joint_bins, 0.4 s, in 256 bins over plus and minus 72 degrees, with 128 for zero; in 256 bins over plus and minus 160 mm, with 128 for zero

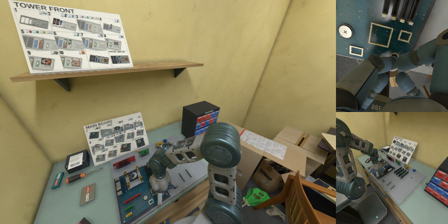R joints 79 -111 7 133 0 40 151, 329 -15 51, 0 0 -100, -49 -87 0, 0, tips 0 8 153, 21 0 124, 0 21 125, -21 0 124. Torso joints 589. Base. Camera 18 118 739, 76 -44 -48, -50 -87 0

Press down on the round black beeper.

128 128 123 127 128 134 129 25 128 121 131 128 128 128 128 128 128 128 128 128 128 128 128 128
